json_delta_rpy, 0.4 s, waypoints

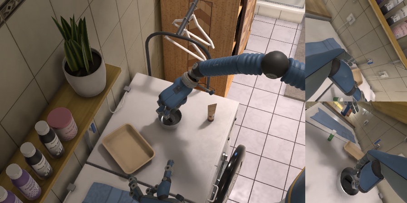R 881 -128 91, 23 -1 -97, 48 87 10, 22, tips 26 51 198, 41 99 199, 11 99 199, -18 64 107. L 755 311 311, 53 -82 -21, -72 -56 41, 154, tips 26 18 196, 41 -167 199, 11 -168 200, -18 -64 111. Camera 383 833 1728, 31 -49 -82, -89 -45 -7

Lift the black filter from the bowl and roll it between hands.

{"right": {"position": {"x": 4.0, "y": 4.1, "z": -16.6}, "rotation": {"roll": -0.1, "pitch": 0.1, "yaw": 1.3}, "thumb": {"thumb_x": -0.1, "thumb_y": -0.3, "thumb_z": 0.0}, "index": {"index_x": -0.1, "index_y": -0.6, "index_z": 0.0}, "middle": {"middle_x": 0.2, "middle_y": 0.5, "middle_z": 0.0}, "ring": {"ring_x": 0.0, "ring_y": 0.1, "ring_z": -0.5}}, "left": {"position": {"x": -0.1, "y": 0.0, "z": 0.0}, "rotation": {"roll": 0.0, "pitch": -0.1, "yaw": 0.0}, "thumb": {"thumb_x": 0.0, "thumb_y": -0.4, "thumb_z": 0.1}, "index": {"index_x": 0.1, "index_y": -0.1, "index_z": 0.0}, "middle": {"middle_x": -0.5, "middle_y": 0.0, "middle_z": 0.0}, "ring": {"ring_x": 0.4, "ring_y": -0.5, "ring_z": -4.0}}}
